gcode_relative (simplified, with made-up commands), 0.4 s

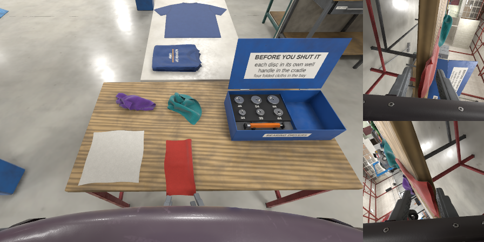R 230 -56 11, 89 30 -33, -41 24 -88, 44. L 228 51 -4, 94 -27 -20, 21 0 98, 44. Base. Head 0 56. Camera 122 -1 749, 56 0 -83, 0 -100 0

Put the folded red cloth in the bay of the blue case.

T1 G91 G1 X-1.2 Y-0.3 Z-9.5 A-10.5 B-9.2 C3.2 S43.5
T2 G91 G1 X7.8 Y-4.0 Z-2.9
